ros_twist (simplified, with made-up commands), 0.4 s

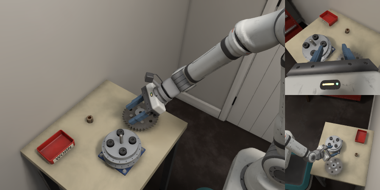R 551 47 127, 58 51 -63, 65 -76 -1, 58. Camera 265 510 792, 32 -61 -72, -86 -50 4

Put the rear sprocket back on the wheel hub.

twist: {linear: {x: -0.020, y: -0.188, z: -0.107}, angular: {x: -0.02, y: 0.01, z: 0.00}}
gripper: {position: 0.058}
